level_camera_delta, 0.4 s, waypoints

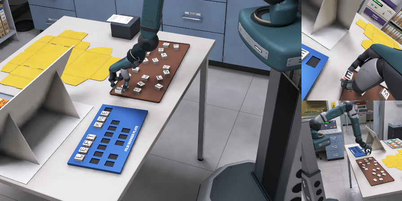R -166 885 1251, -8 98 -17, -91 0 42, 12, tips 15 28 124, 16 65 126, 7 43 64. Base. Camera 937, -3 61 80, 100 5 0

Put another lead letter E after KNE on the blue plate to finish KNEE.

R463508425501483501488t501513497i502487496m500501498 B500500500
